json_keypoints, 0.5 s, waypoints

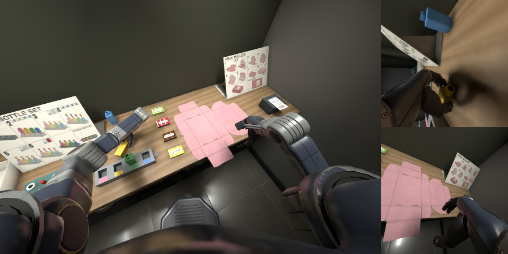R 379 -271 236, -1 0 -100, 98 -21 -1, 68, tips 15 5 125, 24 88 125, 6 89 125, -10 41 66, -21 39 60. L 485 361 25, -55 17 -82, -30 -95 0, 34, tips 16 -22 124, 24 -72 125, 7 -72 125, -10 -41 64, -21 -39 57. Base. Camera 106 -6 711, 57 -4 -82, -7 -100 0
{"right": {"points": [380.0, -270.5, 355.8, 335.7, -261.6, 236.3, 421.9, -279.7, 235.4], "thumb": [14.7, 5.3, 124.6], "index": [23.7, 88.1, 125.0], "middle": [6.2, 88.7, 125.1], "ring": [-10.4, 40.6, 65.8], "little": [-21.2, 38.7, 60.0]}, "left": {"points": [551.4, 340.6, 123.0, 477.4, 335.0, 24.8, 493.6, 387.0, 24.7], "thumb": [15.6, -22.5, 124.2], "index": [23.8, -71.8, 125.4], "middle": [6.6, -71.9, 125.2], "ring": [-9.5, -40.5, 63.7], "little": [-20.9, -39.2, 57.5]}, "base": [0.0, 0.0, 0.000]}

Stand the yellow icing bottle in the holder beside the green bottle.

{"right": {"points": [380.1, -270.6, 355.8, 335.9, -261.7, 236.2, 422.0, -279.8, 235.4], "thumb": [14.8, 5.7, 124.5], "index": [23.8, 88.6, 125.0], "middle": [6.3, 88.6, 125.1], "ring": [-10.4, 40.6, 65.9], "little": [-20.9, 38.7, 60.1]}, "left": {"points": [551.8, 340.2, 143.8, 480.0, 341.8, 45.6, 491.7, 379.4, 45.6], "thumb": [16.7, -41.1, 119.2], "index": [22.6, -60.4, 123.3], "middle": [6.0, -60.4, 122.3], "ring": [-10.4, -40.4, 58.1], "little": [-20.5, -39.3, 53.0]}, "base": [-0.1, 0.2, 0.000]}
